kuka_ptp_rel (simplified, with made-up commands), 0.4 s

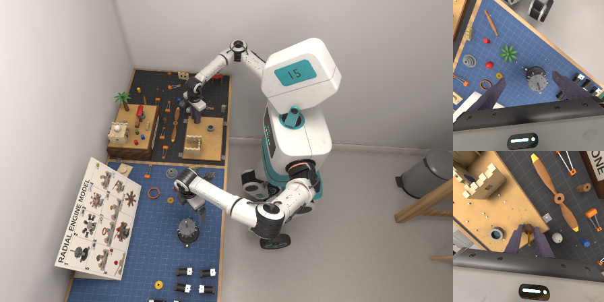R joints 93 61 -98 105 -90 84 7, 450 -311 42, 1 0 -100, 60 -80 0, 32. L joints 132 38 -133 95 -58 76 -104, 481 240 167, 0 0 -100, -59 81 0, 128. Torso joints 302. Base. Camera 426 681 1314, -8 -52 -85, -100 9 4

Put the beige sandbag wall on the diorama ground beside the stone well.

R: PTP_REL {A1 6.43, A2 -1.15, A3 4.91, A4 -0.35, A5 5.71, A6 9.25, A7 1.92}
L: PTP_REL {A1 -0.06, A2 -0.03, A3 0.01, A4 -0.10, A5 0.02, A6 0.01, A7 -0.06}
